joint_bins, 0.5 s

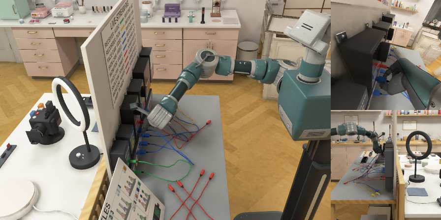R joints 101 6 -115 66 -106 104 -13, 665 -79 181, 42 -15 -89, -23 -97 6, 6, tips 17 32 125, 16 61 126, 6 45 63, -10 43 55, -22 42 51. Torso joints 733. Base. Camera 576 896 972, 0 -81 -58, -100 3 -3

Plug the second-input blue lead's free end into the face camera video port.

128 128 128 128 128 128 128 0 127 123 130 127 133 130 128 128 128 128 128 128 128 128 128 128 128 128 128
